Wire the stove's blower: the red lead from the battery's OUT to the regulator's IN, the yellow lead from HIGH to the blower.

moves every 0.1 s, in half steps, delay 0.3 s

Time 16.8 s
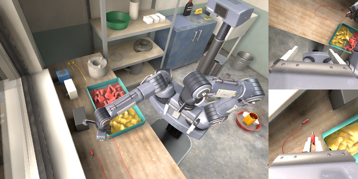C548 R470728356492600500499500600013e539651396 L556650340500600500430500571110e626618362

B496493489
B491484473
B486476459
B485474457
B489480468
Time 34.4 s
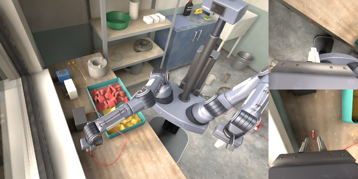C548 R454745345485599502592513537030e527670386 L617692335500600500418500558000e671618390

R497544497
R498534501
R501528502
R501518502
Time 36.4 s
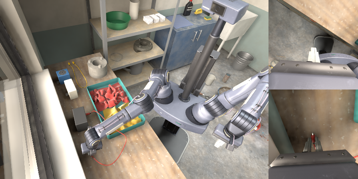C548 R453757344485599501591514538012e525678384 L617692335500600500418500558000e671618390

R501434572500472500500
R501442590502466499500e516418532
R500458603502462499500e511424539
R501476611502460499500e500430544
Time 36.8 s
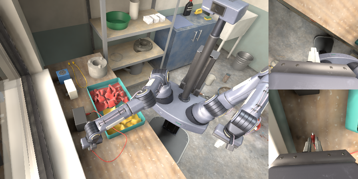C548 R453748350485599500588514546012e528668386 L617692335500600500418500558000e671618390

R502490617503458497500e490436551
R501498616503458497500e479446555
R496500618504456498500e471452559
R488498615504456498500
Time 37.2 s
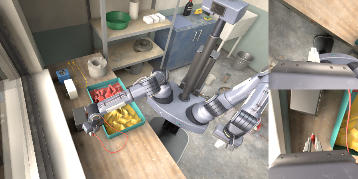C548 R453739371485599496572513568012e530651395 L617692335500600500418500558000e671618390

R474498614505456498500
R461498609505456498500
R451498607504456498500
R447498602504458498500
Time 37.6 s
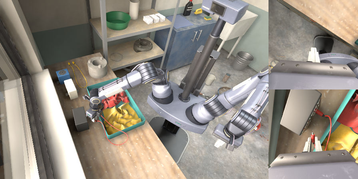C548 R453739391488599494552511585012e525640407 L617691335500600500418500558000e671618390

R444498601504458500500
R445498599503458501500
R444498601503458501500e447518552
R444498601504458500500e449524549
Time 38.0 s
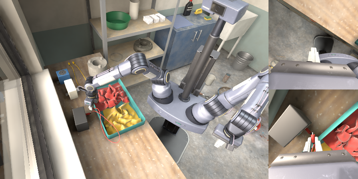C548 R443739416492599494520507598012e513638421 L617691335500600500418500558000e671618390

R443500602505458502500e448530551
R445500599503460503500e452530554
R449504593503460503500e455534551
R457514580503464503500e458538543
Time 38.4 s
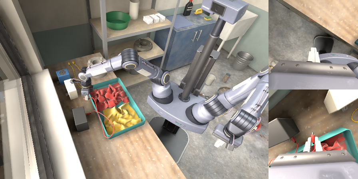C548 R431739437494600495490505599012e502641432 L617691335500600500418500558000e671618390

R468528560503470503500
R479536540503476503500
R490538522503482503500
R498530510503490501500
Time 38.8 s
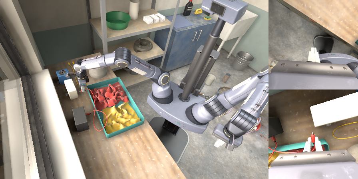C548 R421740454494600495466502594012e493648442 L617691335500600500418500558000e671619390

R501520502
R502508499500498500500
hold
R503498501
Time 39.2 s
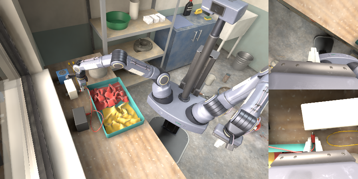C548 R417748462493600497451500587012e488654446 L617691335500600500418500558000e671619390

hold
hold
hold
hold
hold
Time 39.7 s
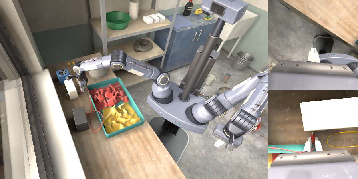C548 R417750462493600497450500586012e488655446 L617691335500600500418500558000e671619390

hold
R504496498
hold
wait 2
R496498500
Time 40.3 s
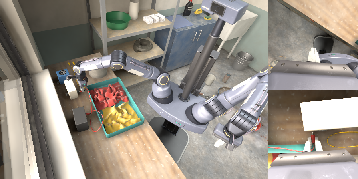C548 R417750461494600496450500586012e488655446 L617691335500600500418500558000e671619390

R488498499
R485498496
R485498496
R484498494
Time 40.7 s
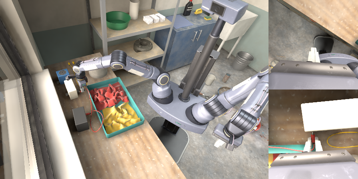C548 R416749461493600497450500587012e488655445 L617691335500600500418500558000e671619390

R486498493
R487498490
R484498488
R481498487497500503500
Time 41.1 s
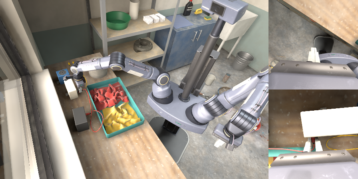C548 R413750460494600497450500587012e486658446 L617691335500600500418500558000e671619390

R481498487
R481498487
hold
hold
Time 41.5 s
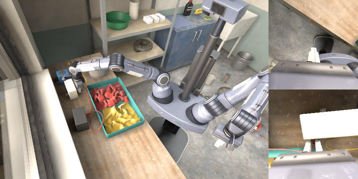C548 R412750460496600497450500587012e484661446 L617691335500600500418500558000e671619390

R484498488
hold
R485498487
hold
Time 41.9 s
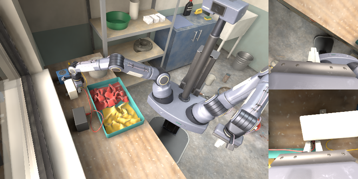C548 R411750460496600497450500587012e484662446 L617691335500600500418500558000e671619390

hold
R492498492
R496498495
R500498500
R504498500
R505498502
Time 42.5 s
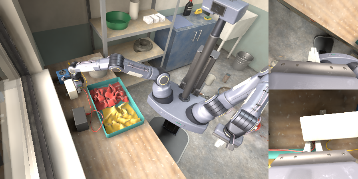C548 R411750459495600497450500587012e484662446 L617691335500600500418500558000e671619390

hold
hold
R504498500499500498518
hold
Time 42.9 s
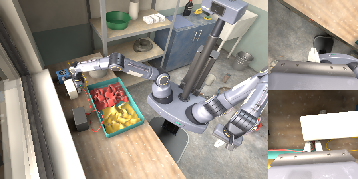C548 R411750459493600496450500587012e485660446 L617691335500600500418500558000e671619390

hold
hold
hold
hold
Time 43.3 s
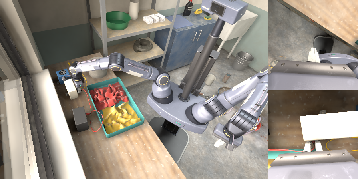C548 R411750459494600496450500587012e485660446 L617691335500600500418500558000e671619390

R501492502
R501484502
R503476501
R503472501
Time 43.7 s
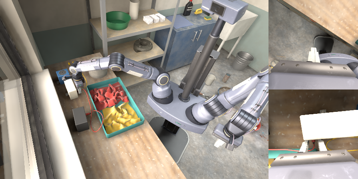C548 R411750460494600496450501587030e485660446 L617691335500600500418500558000e671619390

R503472501501504502500
R502472504501510502500
R500466504500522500500
R500454509500534500500
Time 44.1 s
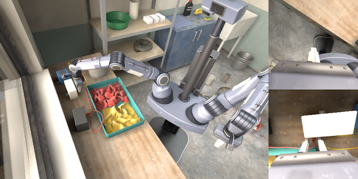C548 R411745460494600496450501587030e486658447 L617691335500600500418500558000e671619390

R500440509500548500500
R500428511500560500500
R500426509500566500500e510488487
R500436511500568500500
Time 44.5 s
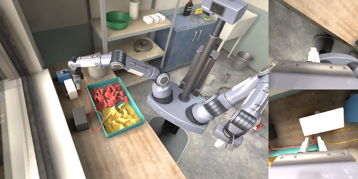C548 R411738461493600497467500595030e487655446 L617691335500600500418500558000e671619390

R499456507500566500500
R500484509500560500500
R501508506500548500500
R502522504500536500500
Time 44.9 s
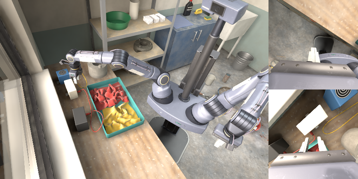C548 R410724463492600501514500599030e490652444 L617691335500600500418500558000e671619390

R503524503500526500500
R503520501500516500500
R503512501
hold
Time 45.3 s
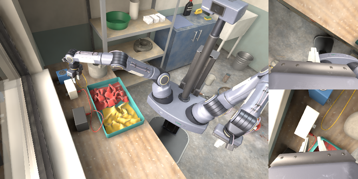C548 R410726464493600503545500589030e489654443 L617691335500600500418500558000e671619390

hold
hold
B499498500
B495492500
B490482500
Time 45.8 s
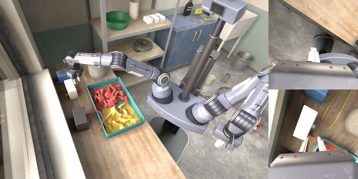C548 R410728464494600504549500587030e488655442 L617691335500600500418500558000e671619390

B485472500
B480464501
B476456501
B472450501
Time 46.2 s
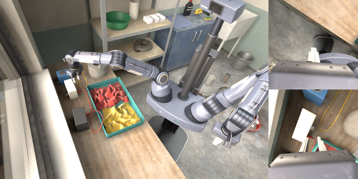C548 R408728468493600504549500587030e487655446 L615692339500600500418500558000e669619394

B470446500
B467440500
B466438500
B466438501
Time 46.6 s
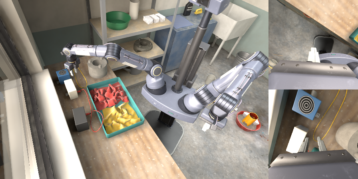C548 R398728487493600504549500587030e478655463 L605691359500600500418500558000e661619412

B465438501
B467441501
B470446500
B473451500
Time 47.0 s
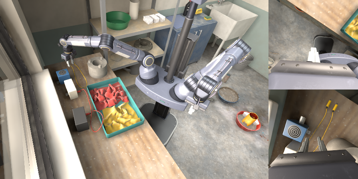C548 R385728513493600504548500587030e465655489 L593691385500600500418500557000e648619437

B476457500
R503498501 B481465501
B485473500
B491483500
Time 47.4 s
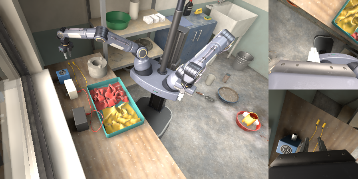C548 R374728536494600503548500588030e454655512 L581691408500600500418500557000e636619461

B496492500
hold
hold
hold
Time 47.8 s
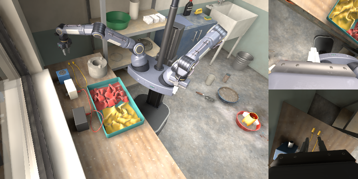C548 R369728546494600503548500588030e448655524 L576691419500600500418500557000e631619473

hold
hold
hold
hold
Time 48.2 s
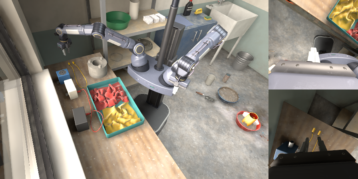C548 R369728546493600504548500588030e447655525 L577691418500600500418500557000e630619474

R503502501500504500500
R501508502500510500500
R501518502500518500500
R500524504500528500500
R500532504500540500500
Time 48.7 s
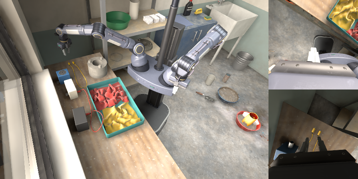C548 R369729546494600504550500587030e447655525 L576691418500600500418500557000e630619474

R500536504500546500500
R500538504500544500500
R500536504500538500500
R499532503501530502500
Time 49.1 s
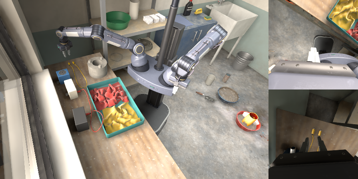C548 R368735546495600505568500573030e446659524 L576691418500600500418500557000e630619474

R501524502501522502500
R503516501500514500500
R503510501500508500500
hold
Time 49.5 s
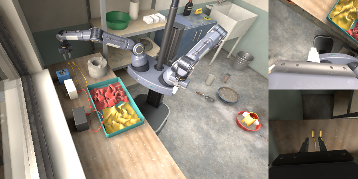C548 R368742547496600506583500555030e443664523 L576691418500600500418500557000e630619474

R503500501
hold
hold
hold
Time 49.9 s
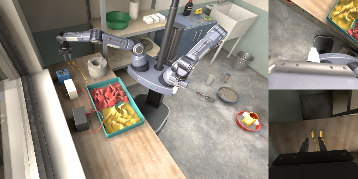C548 R368745547497600507587500549030e443666522 L576691418500600500418500557000e630619474

R502506499497500499500
R502518499493500499500
R502534499489502496500
R501546497489502494500
R502546499
R502538499
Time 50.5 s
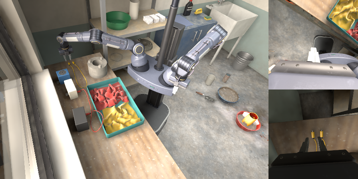C548 R368747547497600503587501549030e442667523 L576691418500600500418500557000e630619474

R502526499
R503518501
hold
hold
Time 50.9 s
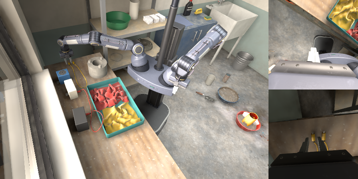C548 R368756547500600500587500549030e439673526 L576691418500600500418500557000e630619474

hold
R503498501500500500470
hold
hold
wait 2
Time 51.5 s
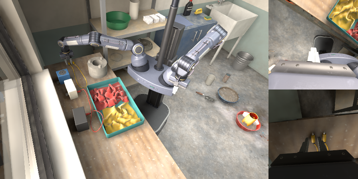C548 R368758547500600500587500549030e439674526 L576691418500600500418500557000e630619474

hold
hold
hold
hold
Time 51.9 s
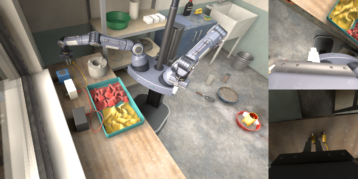C548 R368758547500600500587500549013e439674526 L576691418500600500418500557000e630619474

hold
R502488499
R504480498500498500500
R508474492500494500500
R512474484500490500500e511482480
R520468467500482500500
R531462451501474502500
R541454436503466501500
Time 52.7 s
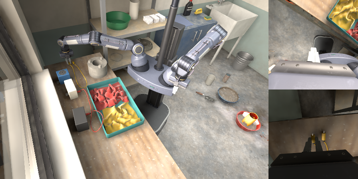C548 R368756546500600500587500550013e440672526 L576691418500600500418500557000e630619474

R550450421503456501500
R555456412503450501500
R556464409501446502500
R558470404501444502500
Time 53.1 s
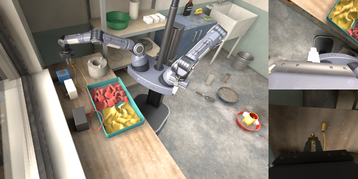C548 R374748537499600500576500565013e445663518 L576691418500600500418500557000e630619474

R559476401501442502500e555456462
R561486401501442502500
R561492401501442502500
R559498401501440502500
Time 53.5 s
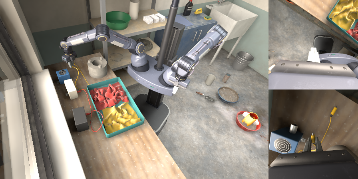C548 R383741520498600501551500586013e457649509 L577691418500600500418500557000e630619474

R559502401499440503500
R557510407499442503500
R550514416499446503500
R542522431498452501500
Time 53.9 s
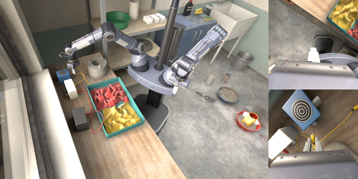C548 R397739497496600501506500600013e468642503 L577691418500600500418500557000e630619474

R535528445498460501500e510508478
R524532461498468501500
R515532476498476501500
R507526490500486500500
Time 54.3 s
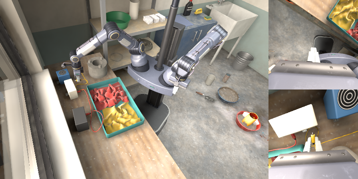C548 R406741481494600498471500596013e473640499 L577691418500600500418500557000e630619474

R504518498500492500500
hold
R501502502
hold
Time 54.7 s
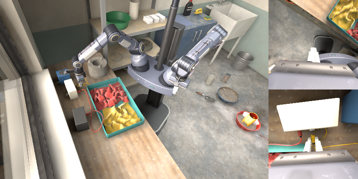C548 R411749473494600496451500587013e473643496 L577691418500600500418500557000e630619474

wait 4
R497500497501500502500
R490500491
R486500489
R485498491
